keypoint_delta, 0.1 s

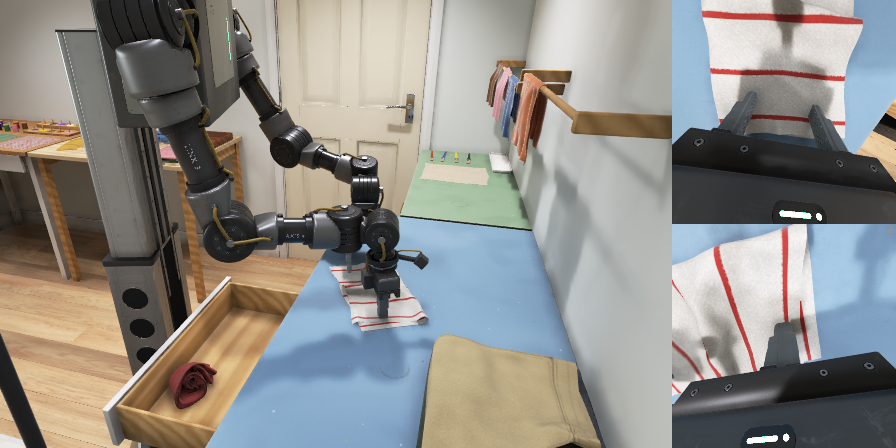R 109 596 803, 6 100 1, 18 0 -98, 0. L 79 594 994, 0 94 -33, -100 0 -1, 70. Base. Camera 1410, 0 42 91, 100 0 0

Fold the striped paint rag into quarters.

R500504500500500500500500500 L502504504497500505497501499 B500500500
